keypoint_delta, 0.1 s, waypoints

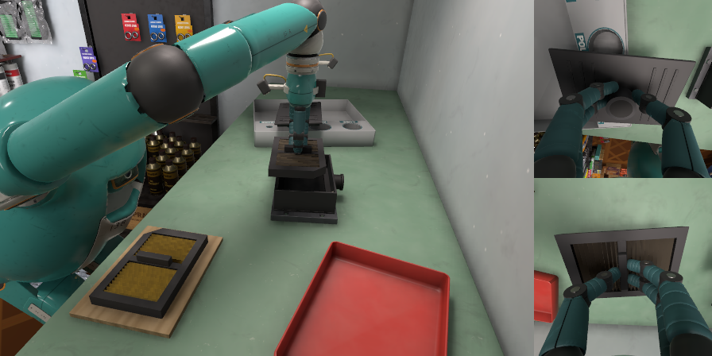R 67 278 665, 1 100 1, 9 -1 100, 6, tips 0 -11 145, 12 12 146, -12 12 146. L 104 283 956, 0 100 0, -8 0 -100, 23, tips 0 20 145, 12 -14 145, -12 -25 147. Base. Camera 402, 1 47 88, 100 -1 0

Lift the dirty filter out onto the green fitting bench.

R403509480500499503499500491t500522487i500482492m500482492 L500499499501501516498501484t500486495i500500500m500525490 B500500500
